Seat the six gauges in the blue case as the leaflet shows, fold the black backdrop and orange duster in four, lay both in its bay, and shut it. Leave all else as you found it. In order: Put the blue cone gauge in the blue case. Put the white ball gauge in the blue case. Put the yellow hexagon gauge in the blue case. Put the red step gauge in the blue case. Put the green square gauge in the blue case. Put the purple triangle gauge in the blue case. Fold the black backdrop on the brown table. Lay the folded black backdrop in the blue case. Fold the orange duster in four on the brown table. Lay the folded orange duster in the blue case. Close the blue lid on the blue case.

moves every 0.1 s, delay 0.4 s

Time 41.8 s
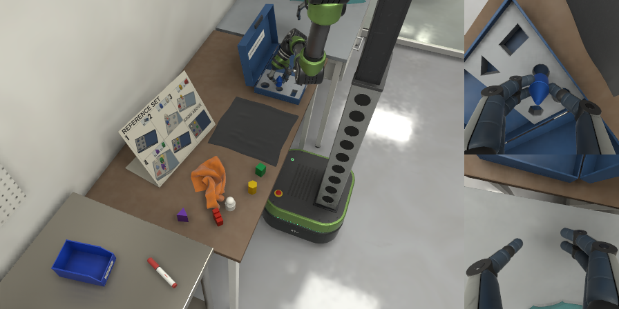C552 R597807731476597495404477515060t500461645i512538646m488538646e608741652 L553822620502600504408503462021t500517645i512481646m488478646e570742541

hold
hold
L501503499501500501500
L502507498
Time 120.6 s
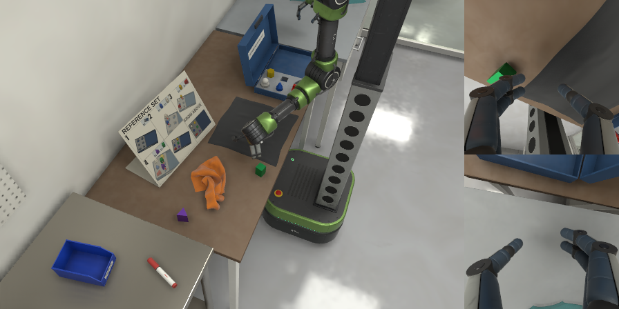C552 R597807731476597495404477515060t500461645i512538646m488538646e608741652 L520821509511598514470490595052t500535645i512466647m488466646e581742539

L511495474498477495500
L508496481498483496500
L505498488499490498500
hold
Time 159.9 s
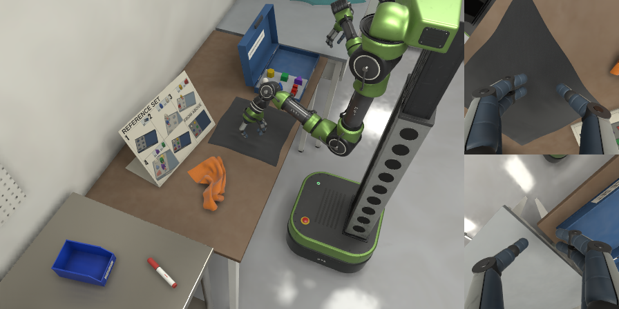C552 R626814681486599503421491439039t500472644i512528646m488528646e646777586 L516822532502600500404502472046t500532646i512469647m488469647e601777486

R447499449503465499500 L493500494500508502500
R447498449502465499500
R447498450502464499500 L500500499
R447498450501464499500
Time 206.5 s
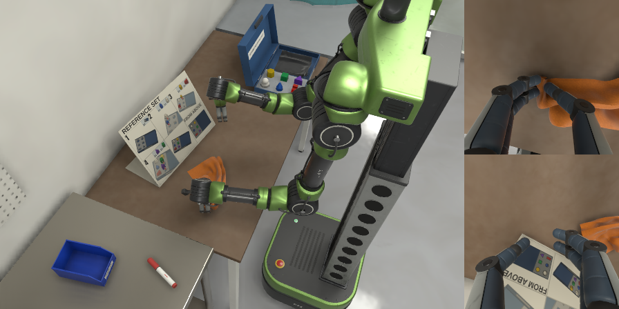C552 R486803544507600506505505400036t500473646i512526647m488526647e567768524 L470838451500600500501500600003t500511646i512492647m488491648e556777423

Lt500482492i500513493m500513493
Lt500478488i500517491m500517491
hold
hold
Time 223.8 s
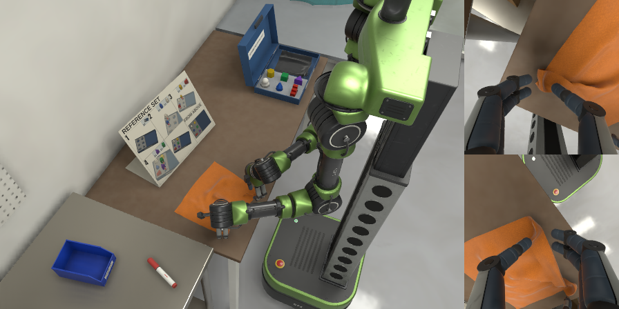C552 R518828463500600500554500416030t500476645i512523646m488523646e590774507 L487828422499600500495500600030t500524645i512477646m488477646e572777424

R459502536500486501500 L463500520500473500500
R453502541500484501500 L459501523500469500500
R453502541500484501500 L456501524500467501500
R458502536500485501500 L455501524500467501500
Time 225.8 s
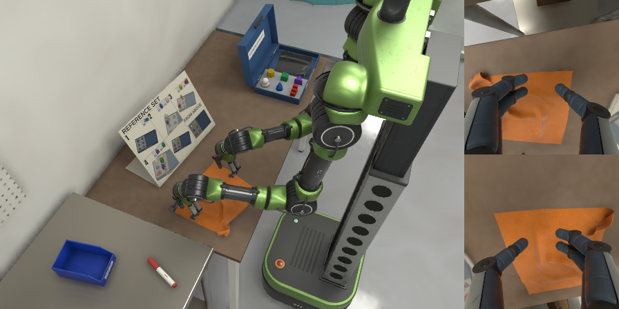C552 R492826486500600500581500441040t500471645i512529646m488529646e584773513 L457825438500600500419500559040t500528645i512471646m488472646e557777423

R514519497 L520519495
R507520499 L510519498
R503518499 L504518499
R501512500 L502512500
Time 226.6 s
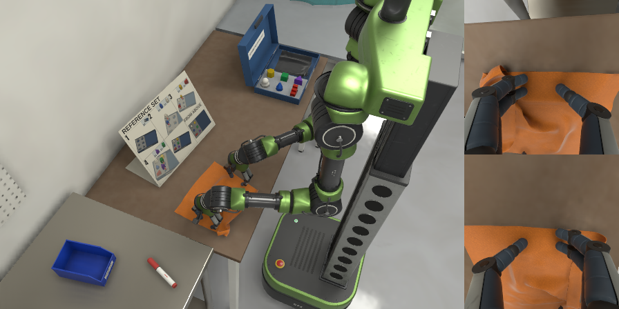C552 R502838484500600500585500448044t500469645i512530647m488529646e593776516 L472838434500600500415500552044t500531645i512470646m488470646e574777422

Lt500496500m500504500
Rt500504500i500495500m500496500 Lt500496500i500504500m500504500
Rt500504500i500496500m500496500 Lt500496501i500504501m500504501
Ri500496500m500496500 Lt500496501m500504501
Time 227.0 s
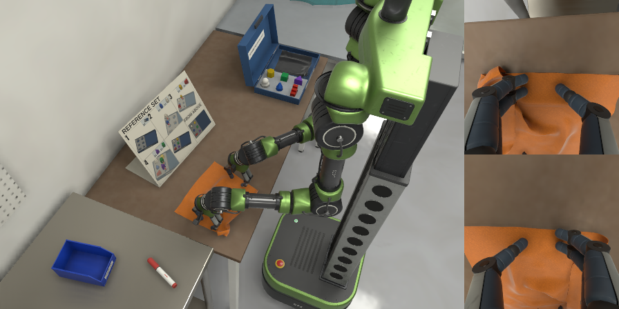C552 R502838484500600500585500448040t500471645i512528646m488528646e593775516 L473838434500600500415500552039t500529645i512472646m488472646e574776422

Rt500504500i500496500m500496500 Lt500496500i500504500m500504500
Rt500504500i500496500m500496500 Lt500494500i500505500m500506500
Ri500496500m500496500 Lt500494500i500505500m500506500
Rt500504501i500496501m500496501 Lt500495500i500505500m500505500
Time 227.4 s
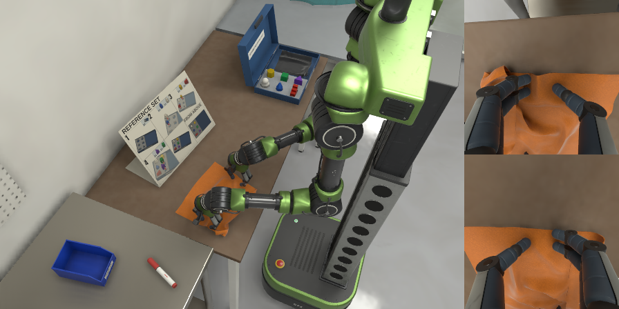C552 R502838484500600500585500448031t500475645i512523646m488523646e593776516 L472838434500600500415500552031t500524646i512476647m488476647e574777422

Rt500504501m500496501 Lt500495500i500505500m500505500
Rt500504500i500496500m500496500 L501501500t500495500i500505500m500505500
R502501500t500505500i500495500m500494500 Lt500495500i500505500m500505500
Rt500506500i500495500m500494500 Lt500495500i500505500m500505500
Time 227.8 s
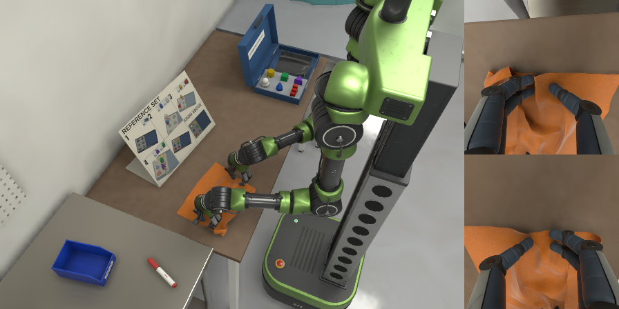C552 R502838484499600500585500448023t500479645i512519646m488519646e593776516 L472838434500600500415499552019t500518646i512482646m488482647e574777422

Ri500495500m500495500 Lt500495500i500505500m500505500
Rt500505500i500495500m500494500 Lt500495500i500505500m500505500
Rt500505500i500495500m500494500 Lt500495500i500505500m500506500
Rt500505500i500495500m500494500 Lt500495500i500505500m500506500
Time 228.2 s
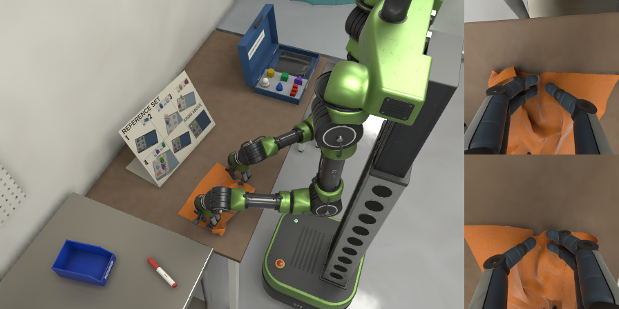C552 R502838484499600500585500448012t500484646i512514646m488514647e593776516 L472838434500600500415499552009t500513646i512487646m488487647e574777422

Rt500505500i500495500m500494500 Lt500495500i500505500m500506500
Rt500506500i500495500m500493499 Li500505500m500506500
Rt500502499i500495500m500493499 Lt500499499i500506499m500507499
Ri500494500m500498499 Lt500497499i500505499m500504499
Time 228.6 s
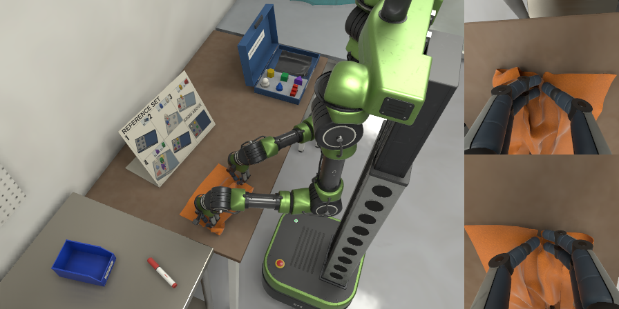C552 R502838484499600500585501448002t500490646i512509647m488508647e593776516 L472838434499600500415499552000t500508646i512492647m488492647e574777422

Rt500507497i500497498m500494497 Lt500488495i500508496m500509496
Rt500515494i500492496m500489495 Lt500480490i500513493m500514492
Rt500522489i500488492m500483492 Lt500475486i500518491m500519490
Rt500523488i500485492m500481491 Li500517491
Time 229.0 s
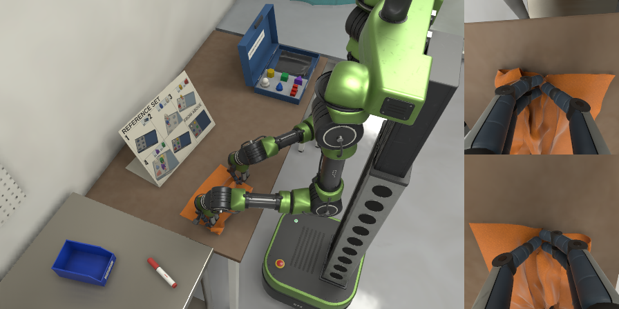C552 R502838483499600500585501448000t500490646i512503647m488506648e593776516 L472838434499600500415499552000t500509647i512494648m488495648e574777422

Ri500486492
Rt500517490
Rm500485492
hold
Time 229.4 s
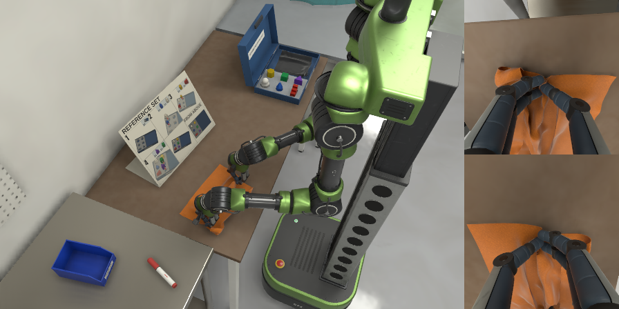C552 R502838484499600500585500448000t500497644i512502646m488502646e593776516 L472838434500600500415499552000t500506646i512496647m488495647e574777422

hold
R501494501 L501495500
R501487501 L501488500
R501477500 L501477500
R501471500 L501471500
R502472500 L502471500
R501477500 L501476500
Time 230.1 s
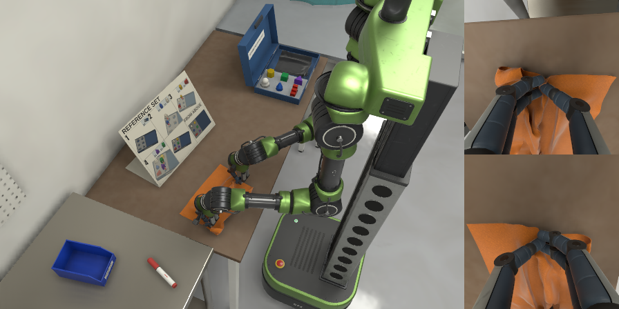C552 R502837484499600500585500448000t500497644i512502645m488502646e593776516 L472837434500600500415500552000t500506646i512496646m488495647e574777422

R501486500 L501485500
hold
hold
hold
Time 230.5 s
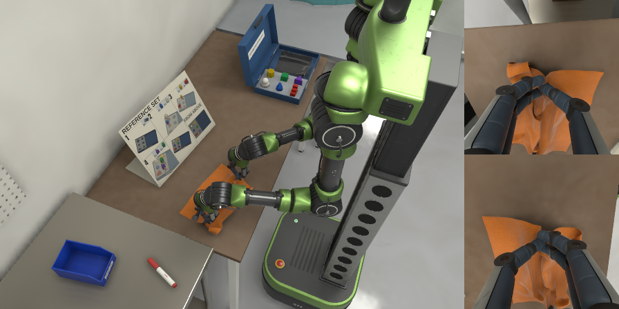C552 R502828484499600500585500448000t500497644i512502645m488502646e593776516 L473828434499600500415499552000t500506646i512496646m488495647e574776422

hold
hold
R505493498 L505493498499500499500
R509486496 L509486496499500498500
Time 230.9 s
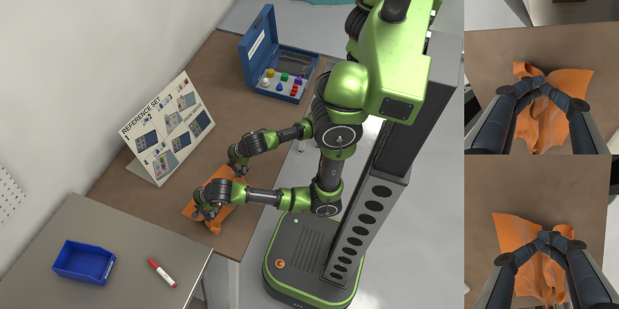C552 R502826484500600500585500448000t500497644i512502645m488502646e593776516 L472826434500600500415500552000t500506646i512496646m488495647e574777422

R516475492 L515475491499500496500
R522467489 L520467488499500494500
R528458486 L526458484499500493500
R531453484 L529453482498500493500
R531453484 L529452481
R528457485 L527456483499500496500
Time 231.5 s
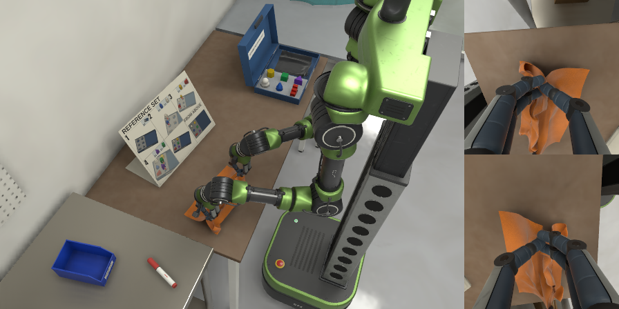C552 R505820482499600500585501448000t500497644i512502645m488502646e595776516 L476821432503600499415503552000t500506646i512496646m488495647e575776422

R523466488 L521465487499500497500
R516475491 L516475491
R510486495 L509486494499500498500
R505493498500500499500
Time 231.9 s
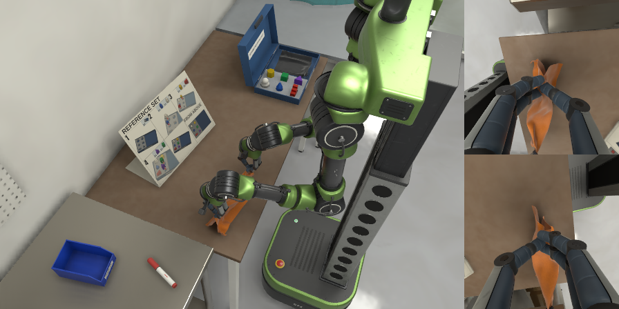C552 R515805476499600500585501448000t500497644i512502645m488502646e597776516 L485805426509600498415509552000t500506646i512496646m488495647e577776423

hold
hold
L501499501
R501500501
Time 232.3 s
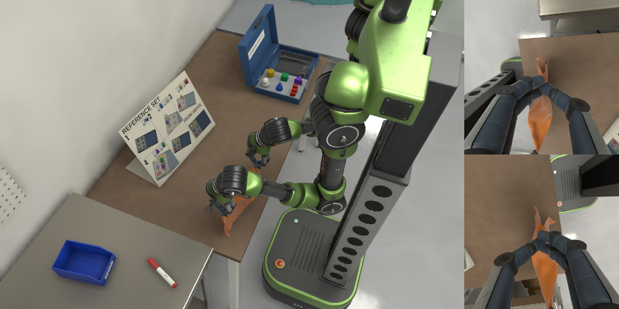C552 R521797473499600500585501448000t500497644i512502645m488502646e597776515 L490797423511599497415511552000t500506646i512496646m488495647e576776424

hold
hold
hold
hold
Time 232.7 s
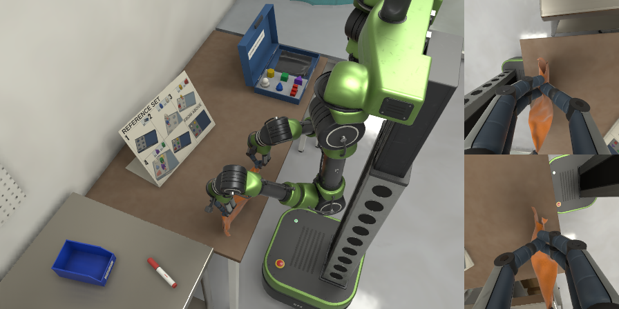C552 R521797473500600500585500448000t500497644i512502645m488502646e597776515 L490797423512599497415512552000t500506646i512496646m488495647e576776424

hold
hold
hold
hold
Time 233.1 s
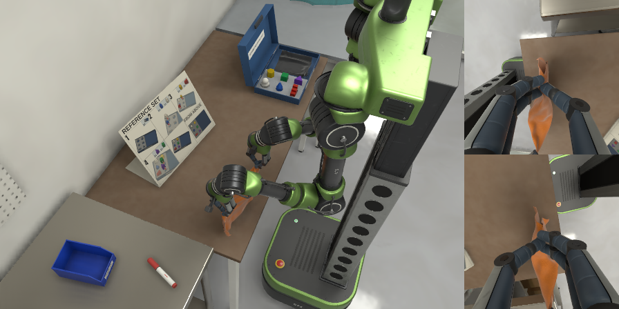C552 R521797473500600500585500448000t500497644i512502645m488502646e597776515 L490797423512599497415512552000t500506646i512496646m488495647e576776424

hold
hold
hold
hold
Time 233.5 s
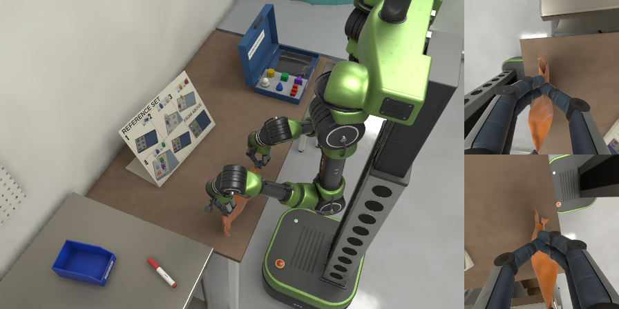C552 R521797473500600500585500448000t500497644i512502645m488502646e597776515 L490797423512599497415512552000t500506646i512496646m488495647e576776424

hold
hold
hold
hold
R498501506 L495501500501500502500
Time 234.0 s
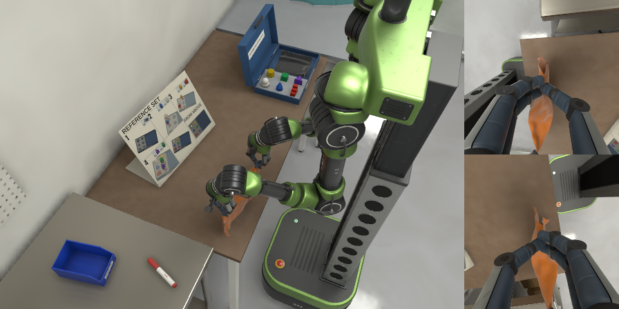C552 R521797473500600500585500448000t500497644i512502645m488502646e597776515 L490797423512599497415512552000t500506646i512496646m488495647e576776424

R493505512 L487504502501500504500
R486516517 L480515506502500506500
R479527518 L476526512502500507500
R474537519 L474537517502500507500
R471541519 L472541519501500507500
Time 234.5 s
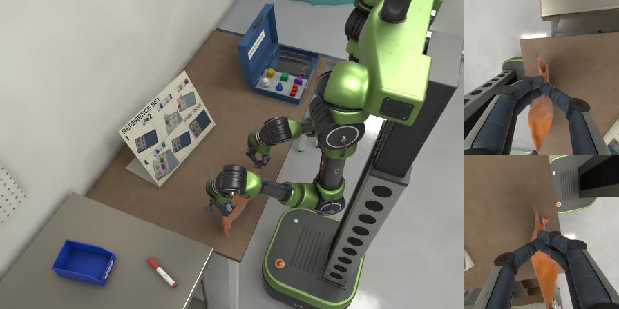C552 R520797474500600500585500448000t500497644i512502645m488502646e597776515 L489797423511599498415511552000t500506646i512496646m488495647e575776424

R470542520 L470542520
R469541520 L469541520
R468538521 L468539521
R467536521 L468536521
